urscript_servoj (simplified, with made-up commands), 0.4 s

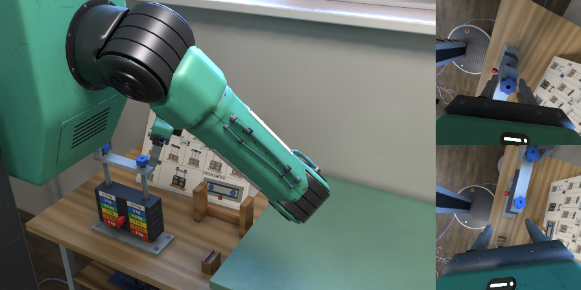R joints 32 28 -60 126 50 -92 142, 374 -19 340, -1 35 -94, 92 38 13, 75. L joints 14 33 -40 123 36 -109 152, 399 185 278, 0 1 -100, 98 18 0, 48. Torso joints 914. Base. Camera -443 -647 920, 77 42 -48, 48 -88 -1
right: servoj([0.5503, 0.4948, -1.0498, 2.2048, 0.8764, -1.6100, 2.4820])
right: rq_move(81)
left: servoj([0.2432, 0.5715, -0.6961, 2.1501, 0.6197, -1.9049, 2.6575])
left: rq_move(143)
set_torso([0.914])
set_base([0.000, 0.000, 0.0000])

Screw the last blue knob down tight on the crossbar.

right: servoj([0.5533, 0.4933, -1.0478, 2.2056, 0.8802, -1.6136, 2.4836])
left: servoj([0.3896, 0.6947, -0.8827, 2.1518, 0.7487, -1.7825, 1.9748])
left: rq_move(198)
set_torso([0.912])
set_base([0.000, 0.000, -0.0001])
